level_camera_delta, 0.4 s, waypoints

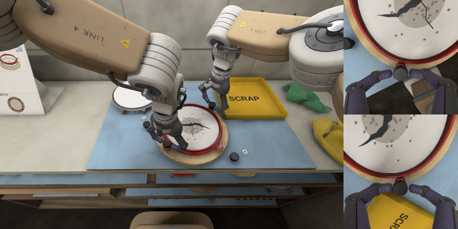R 160 423 413, 0 100 0, -53 0 85, 30, tips 0 -24 130, 0 23 130. L -15 424 237, 0 100 0, 88 0 -48, 31, tips 0 24 130, 0 -24 131. Base. Head 0 49. Camera 489, 0 75 66, 100 0 0

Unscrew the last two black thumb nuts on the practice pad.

R500500500500605500501t500500500i500500500 L500500500501604500500t500500500i500500500 B500500500 E501500
